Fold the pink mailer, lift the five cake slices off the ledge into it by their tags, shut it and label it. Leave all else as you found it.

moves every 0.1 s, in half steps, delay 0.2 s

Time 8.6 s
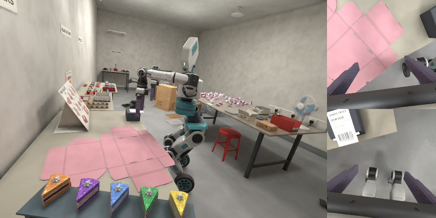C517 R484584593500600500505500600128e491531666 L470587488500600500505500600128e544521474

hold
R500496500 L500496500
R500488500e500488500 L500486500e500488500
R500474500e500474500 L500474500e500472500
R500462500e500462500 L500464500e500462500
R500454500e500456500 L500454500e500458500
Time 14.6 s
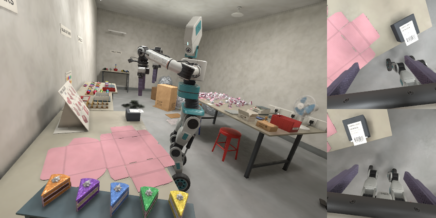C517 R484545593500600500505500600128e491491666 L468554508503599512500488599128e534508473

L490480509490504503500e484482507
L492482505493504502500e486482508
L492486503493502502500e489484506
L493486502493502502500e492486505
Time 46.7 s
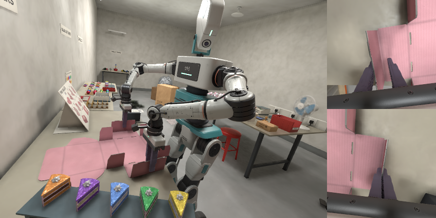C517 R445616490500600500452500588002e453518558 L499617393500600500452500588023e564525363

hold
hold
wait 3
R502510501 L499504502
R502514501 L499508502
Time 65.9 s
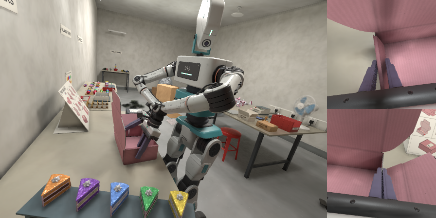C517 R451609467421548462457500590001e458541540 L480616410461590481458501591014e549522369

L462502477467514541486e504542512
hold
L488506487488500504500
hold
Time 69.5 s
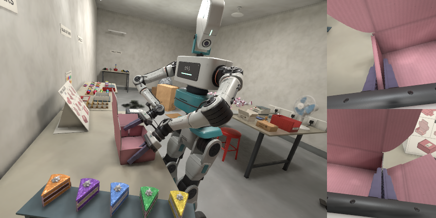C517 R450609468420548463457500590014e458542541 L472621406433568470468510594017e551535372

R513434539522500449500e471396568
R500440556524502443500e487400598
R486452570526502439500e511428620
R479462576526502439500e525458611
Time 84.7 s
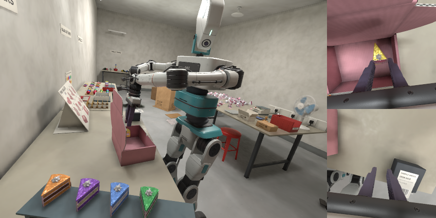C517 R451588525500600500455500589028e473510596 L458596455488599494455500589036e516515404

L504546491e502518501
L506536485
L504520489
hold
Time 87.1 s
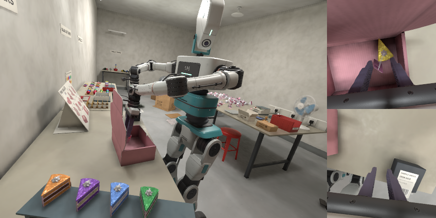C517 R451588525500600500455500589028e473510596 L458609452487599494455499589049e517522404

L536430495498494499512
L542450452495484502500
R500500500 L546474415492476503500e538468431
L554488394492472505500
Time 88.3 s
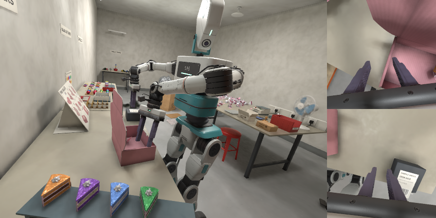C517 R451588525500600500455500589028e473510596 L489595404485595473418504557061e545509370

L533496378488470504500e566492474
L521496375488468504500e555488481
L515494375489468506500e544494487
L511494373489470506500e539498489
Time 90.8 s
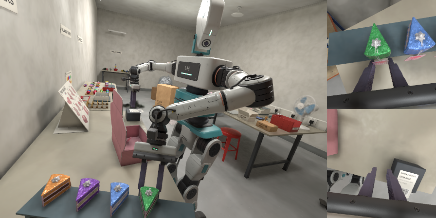C517 R451588525500600500455500589028e473510596 L501602333498587452400500505036e571512360

L497424512552500499500
L498416499532500500500e499472502
L498420484513500501500e496472500
L498436471504500500500e495478502
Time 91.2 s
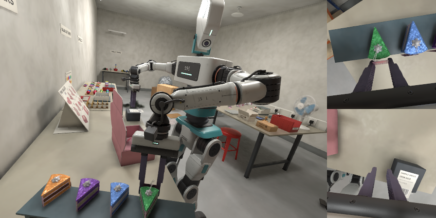C517 R451588525500600500455500589028e473510596 L501591337499599487400500504036e574508359

L500450468e490484503
L501454486e499484502
L507454516498502499500e513482499
L517472560498514499500e540488496
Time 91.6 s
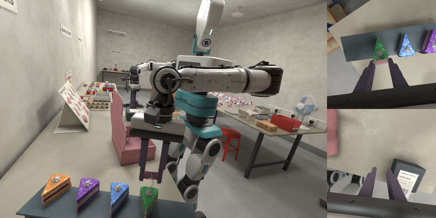C517 R451588525500600500455500589028e473510596 L501576332499600494400499505036e573503359

L525498600498524499500e553498495
L520510619497530501500e540502496
L509514626499532502500e520498499
L491516627500534500500
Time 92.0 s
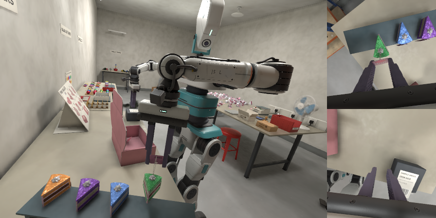C517 R451588525500600500455500589028e473510596 L504570344498600493401499514036e580501358

L476518628500536500500
L467518629500536500500
L462516629499534502500
L463516627499534502500e423498515
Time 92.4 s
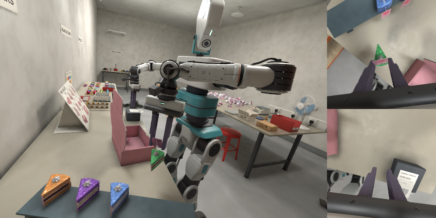C517 R451588525500600500455500589028e473510596 L503574371495600492408499539036e579501359

L466516626499536502500e416498523
L465518628499536502500e408496533
L463518627499536502500
L452514618499540502500
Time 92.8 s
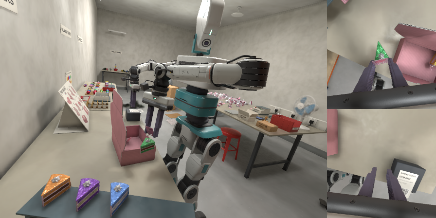C517 R451588525500600500455500589028e473510596 L495577399492599492422499562036e561501362

L442514610499544502500
L436512591499536502500
L436510570501524503500e436506554
L440508554501514503500e448500551
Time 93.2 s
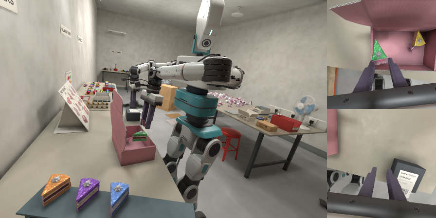C517 R451588525500600500455500589028e473510596 L485581426489599493444500583036e540502374

L451506543e460506542
L471502525e477508525
L491500507e493504508
Le500500500
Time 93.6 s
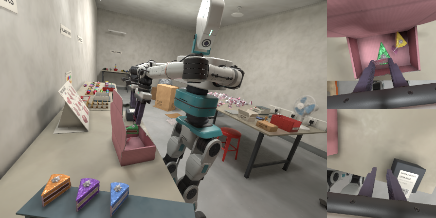C517 R451588525500600500455500589028e473510596 L472583439488599494455500589036e527503385

hold
hold
L498498499
hold
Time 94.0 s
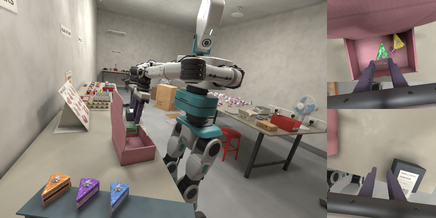C517 R451588525500600500455500589028e473510596 L471583440488599494454500589036e526504386

hold
hold
hold
hold
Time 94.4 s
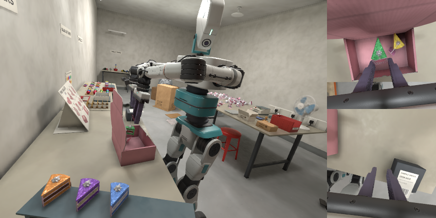C517 R451588525500600500455500589028e473510596 L471583440487599494454499589036e526504386

hold
hold
hold
hold
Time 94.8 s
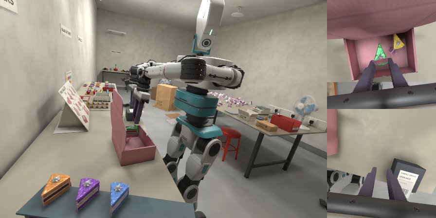C517 R451588525500600500455500589028e473510596 L471583440487599494454499589036e526504386

hold
hold
L489532496
L478562489
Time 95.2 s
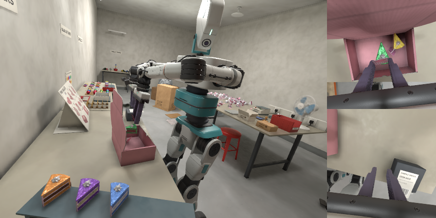C517 R451588525500600500455500589028e473510596 L471583440487599494454499589036e526504386

L477574489
L480568490
L489560496e494528510
L496554499
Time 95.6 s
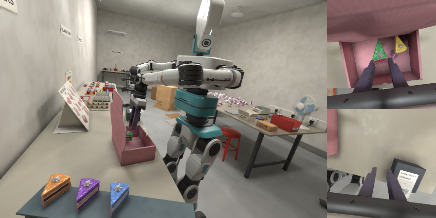C517 R451588525500600500455500589028e473510596 L467593438488599494454499589036e525510388

L498550499
L498544499
L500526500
hold
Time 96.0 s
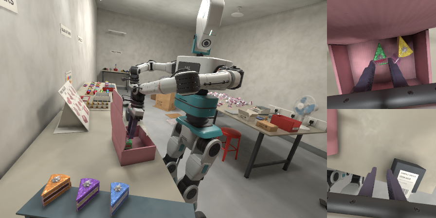C517 R451588525500600500455500589028e473510596 L466606438487599494454499589036e524517390

L500500500
hold
hold
hold
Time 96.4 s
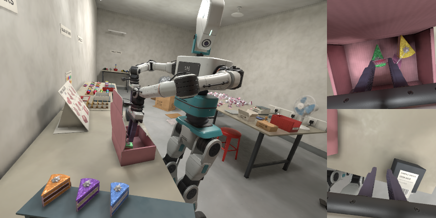C517 R451588525500600500455500589028e473510596 L466609438487599494454499589036e524519390

hold
L500500500500500500513
hold
hold
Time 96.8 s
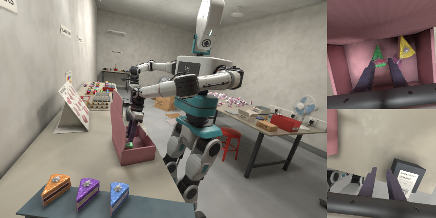C517 R451588525500600500455500589028e473510596 L466609438487599494454499589036e524519390

hold
hold
hold
hold
hold
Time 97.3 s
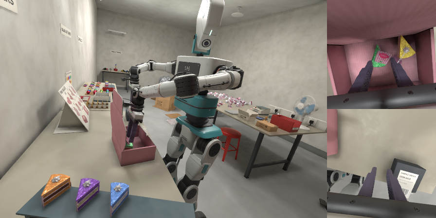C517 R451588525500600500455500589028e473510596 L466609438487599494454499589049e524519390

L509478506500500500511
L527438513
L537426489497492501500e519448469
L539448440492478503500
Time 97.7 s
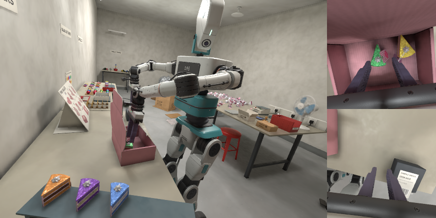C517 R451588525500600500455500589028e473510596 L466608438487599494455499589060e524518390

L545468402490468505500
L559474388490466505500
L570472388489466506500e579472434
L573472389489464506500e585474441
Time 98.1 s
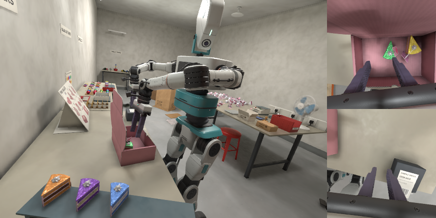C517 R451588525500600500455500589028e473510596 L475595427486598488442502582060e532509380

L572472388489464506500e589480449
L572474387488464504500e593484455
L559476388487466506500e584486466
L537486388487466506500e567494477
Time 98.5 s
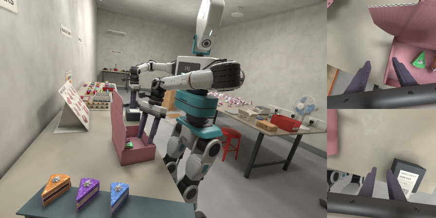C517 R451588525500600500455500589028e473510596 L491589402485596476423503563060e551504366

L506496384488466504500e539500487
L477508384490466505500e507502498
Re498496499 L455516384489466506500
L443518383487468506500
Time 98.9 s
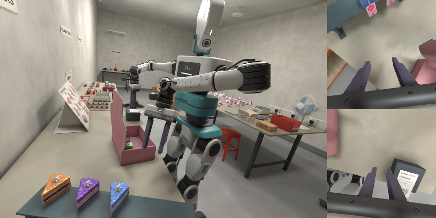C517 R451588525500600500455500589028e473510596 L499586377488593464409504541060e566502361

L436520385487468506500
L435522387488468508500
L451516412491476507500
L476508458494490504500
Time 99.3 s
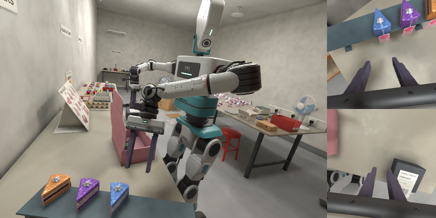C517 R451588525500600500455500589028e473509596 L487590351495589455401503516060e559505363

hold
hold
hold
hold
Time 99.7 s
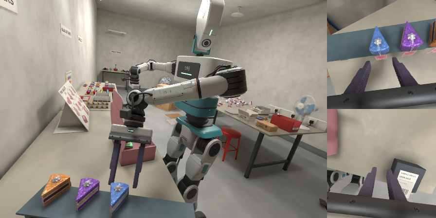C517 R451588525500600500455500589028e473509596 L481592340498587451400500504060e553508365

L499518491
L499536480
L497546475
L497542475500500500475
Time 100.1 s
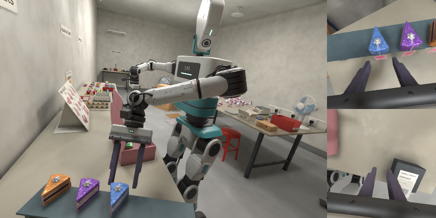C517 R451588525500600500455500589028e473509596 L481593339498587450400500505060e553509365

L499526487
hold
hold
hold
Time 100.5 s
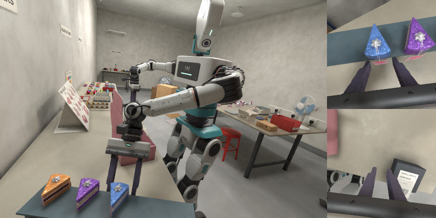C517 R451588525500600500455500589028e473509596 L481602334498587451400500505060e551514367

hold
hold
hold
L499498502504500500500
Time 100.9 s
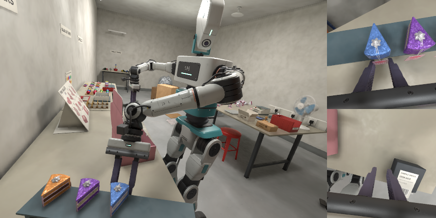C517 R451588525500600500455500589028e473509596 L481602334498587450400500505036e551514366

L502492511526500499500
L503478520548498499500
L501452520555500498500e506482496
L499430514548500497500e495472502
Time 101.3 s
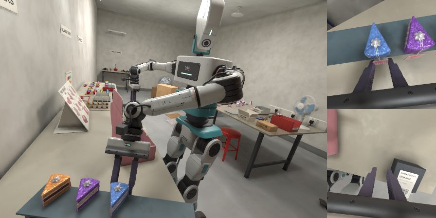C517 R451588525500600500455500589028e473509596 L481601335498591458400500505036e552513366

L497418503532500500500
L498422489517502500500
L500438472507500498500
L499450465
